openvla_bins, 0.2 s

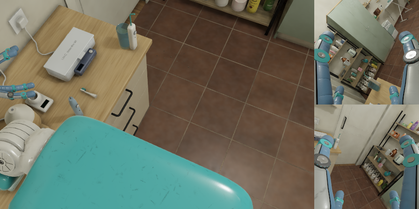R 460 63 711, -43 -77 47, 87 -23 43, 126, tips 0 -73 123, 72 0 123, 0 72 123, -72 0 123. L -334 -83 749, 89 -37 27, 45 81 -37, 126, tips 0 72 123, 72 0 123, 0 -72 123, -72 0 123. Camera 1952, 0 -45 -89

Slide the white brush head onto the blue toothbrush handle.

128 128 128 128 128 128 255 128 128 128 128 128 128 128 128 128 128 128 128 125 130 149 157 105 143 216 128 121 128 121 128 128 128 135 128 135 128 128
